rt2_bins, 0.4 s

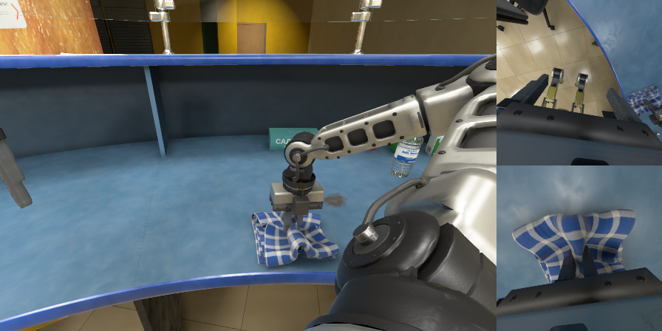R 248 -473 20, 2 0 -100, -75 -66 -1, 13. L 402 -32 272, 0 0 -100, 0 -100 0, 110. Camera 93 -74 407, 52 -72 -46, -81 -58 0

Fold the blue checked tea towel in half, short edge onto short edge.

0 139 133 164 147 107 127 238 128 128 128 128 128 128 0
